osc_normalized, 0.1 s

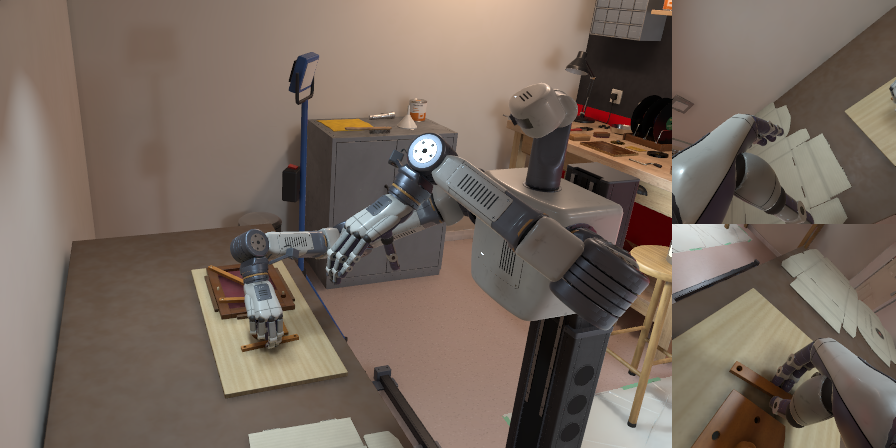R 613 -152 877, 0 0 -100, -9 100 0, 11, tips 15 32 125, 24 58 126, 6 59 126, -10 41 65, -21 39 59. L 519 141 1193, 0 0 -100, -100 0 0, 96, tips 15 12 123, 21 -106 124, 4 -106 125, -13 -107 122, -28 -104 102. Base. Camera 893 979 1651, -33 -86 -38, -94 34 4

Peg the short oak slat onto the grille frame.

[0.000, -0.002, 0.025, 0.000, 0.000, 0.000, 1.00, 0.000, 0.000, 0.000, 0.000, 0.000, 0.000, 0.000, 0.000, 0.000, 0.000, 0.000, 0.000, 0.000, 0.000, 0.000, 0.000, 0.000, 0.000, 0.000, 0.000, 0.000, -1.00, 0.000, 0.000, 0.000, 0.000, 0.000, 0.000, 0.000, 0.000, 0.000, 0.000, 0.000, 0.000, 0.000, 0.000, 0.000, 0.000, 0.000, 0.000]
